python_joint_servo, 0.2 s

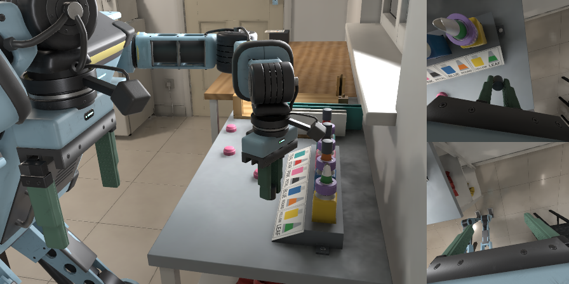R joints 134 72 -72 131 116 -110 65, 340 -314 271, 0 0 -100, 0 -100 0, 110. L joints 117 16 -88 91 87 -91 45, 510 24 103, 0 -1 -100, -49 -87 1, 21. Torso joints 368. Base. Camera 581 -666 515, -23 88 -41, 97 23 -5
right.servo_j([2.340, 1.255, -1.250, 2.292, 2.018, -1.924, 1.133])
right.gripper.move(0.110)
left.servo_j([2.041, 0.279, -1.527, 1.581, 1.526, -1.590, 0.789])
left.gripper.move(0.021)
torso.move(0.368)
base.move(0.000, 0.000, 0.000)

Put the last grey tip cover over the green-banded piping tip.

left.servo_j([2.088, 0.260, -1.486, 1.453, 1.561, -1.642, 0.847])
left.gripper.move(0.013)
